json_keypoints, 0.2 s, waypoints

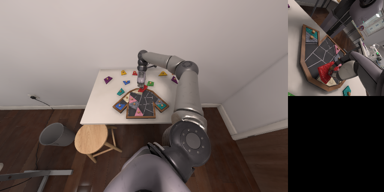R 446 -322 79, 0 1 -100, -64 77 0, 3, tips 12 27 105, 13 49 106, 6 37 56, -8 35 50. Base. Head -40 55. Camera 106 -48 602, 43 -36 -82, -64 -77 0
{"arm": {"points": [445.6, -322.9, 199.4, 453.2, -331.1, 79.4, 438.3, -313.3, 79.5], "thumb": [12.3, 27.0, 104.6], "index": [13.2, 48.9, 105.9], "middle": [5.7, 36.6, 56.0], "ring": [-8.2, 34.7, 49.6]}, "base": [0.0, 0.0, 0.000], "head": [-0.699, 0.967]}

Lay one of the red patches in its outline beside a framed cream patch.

{"arm": {"points": [431.8, -328.8, 174.5, 438.9, -335.0, 54.5, 423.3, -322.4, 54.6], "thumb": [13.3, 34.3, 102.5], "index": [14.2, 41.2, 103.6], "middle": [5.6, 36.5, 55.9], "ring": [-8.2, 34.7, 49.5]}, "base": [-0.1, 0.1, 0.000], "head": [-0.697, 0.967]}
